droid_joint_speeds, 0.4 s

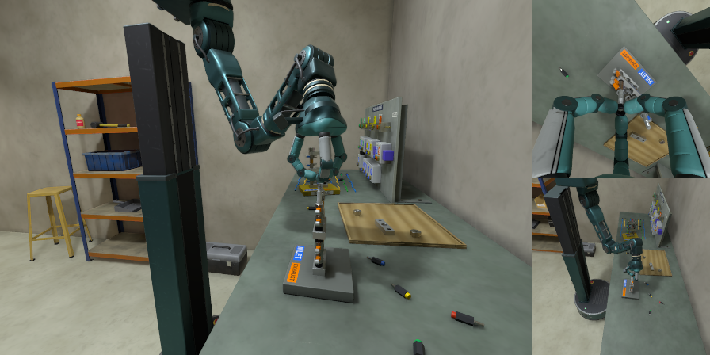R joints 37 25 107 -25 -99 -151, 408 -307 228, 0 0 -100, -21 98 0, 12, tips 0 -14 136, 11 7 136, -13 7 136. Torso joints 829. Base. Camera 410 -810 342, -21 96 -20, 98 21 -3

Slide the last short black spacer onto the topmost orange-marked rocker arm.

[0.00, -0.01, 0.00, 0.00, 0.00, 0.00, 0.95, 0.000, 0.003, -0.004, 0.000, 0.000, 0.000, 0.000, 0.000, 0.000, 0.000, 0.000, 0.000, 0.000]
